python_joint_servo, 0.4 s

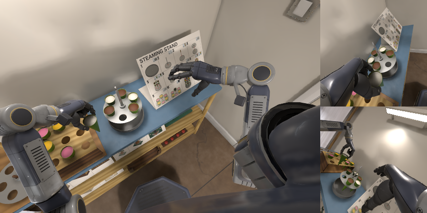R joints 84 23 -48 112 89 -90 -52, 410 -230 313, 35 45 -82, 50 65 57, 96, tips 15 -12 123, 21 106 124, 4 106 125, -13 107 122, -28 104 102. L joints 18 19 -13 113 33 -101 -15, 437 139 228, -10 -18 -98, -87 49 0, 28, tips 15 -16 124, 15 -76 126, 6 -43 69, -10 -41 61, -22 -40 56. Torso joints 646. Base. Camera 98 -25 734, 51 -19 -84, -34 -94 0
right.servo_j([1.458, 0.405, -0.844, 1.960, 1.557, -1.577, -0.904])
right.gripper.move(0.096)
right.move_thumb(0.015, -0.012, 0.123)
right.move_index(0.021, 0.106, 0.124)
right.move_middle(0.004, 0.106, 0.125)
right.move_ring(-0.013, 0.107, 0.122)
right.move_little(-0.028, 0.104, 0.102)
left.servo_j([0.318, 0.324, -0.229, 1.975, 0.578, -1.767, -0.261])
left.gripper.move(0.028)
left.move_thumb(0.015, -0.016, 0.124)
left.move_index(0.015, -0.076, 0.126)
left.move_middle(0.006, -0.043, 0.069)
left.move_ring(-0.010, -0.041, 0.061)
left.move_little(-0.022, -0.040, 0.056)
torso.move(0.646)
base.move(0.000, 0.000, 0.000)

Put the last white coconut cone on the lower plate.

right.servo_j([1.459, 0.405, -0.844, 1.960, 1.558, -1.578, -0.904])
left.servo_j([0.103, 0.497, -0.323, 1.833, 0.510, -1.684, -0.039])
left.gripper.move(0.013)
left.move_thumb(0.015, -0.021, 0.124)
left.move_index(0.016, -0.070, 0.125)
left.move_ring(-0.011, -0.041, 0.060)
left.move_little(-0.021, -0.039, 0.056)
